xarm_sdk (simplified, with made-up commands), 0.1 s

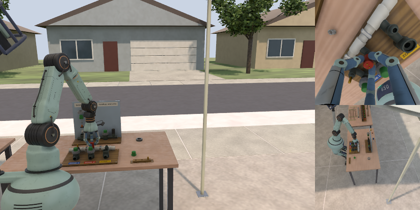R 307 -163 83, 0 0 -100, -99 -16 0, 22, tips 0 -17 147, 20 -1 146, -7 18 145. Base. Camera -1206 -464 685, 97 -8 -23, -9 -100 -1
arm.set_servo_cartesian([307.1, -163.2, 82.5, 180.0, 0.2, -80.9])
arm.set_gripper_position(132)
arm.move_thumb(0.0, -17.4, 147.1)
arm.move_index(19.9, -0.8, 146.2)
arm.move_middle(-7.5, 18.3, 145.1)
base.move(0.0, 0.0, 0.0)

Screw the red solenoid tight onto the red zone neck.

arm.set_servo_cartesian([306.8, -163.1, 82.5, 179.9, 0.2, -81.3])
arm.set_gripper_position(191)
arm.move_thumb(0.0, -25.4, 146.1)
arm.move_index(25.9, 7.2, 146.2)
arm.move_middle(-17.5, 19.3, 145.1)
base.move(-0.1, 0.0, 0.0)
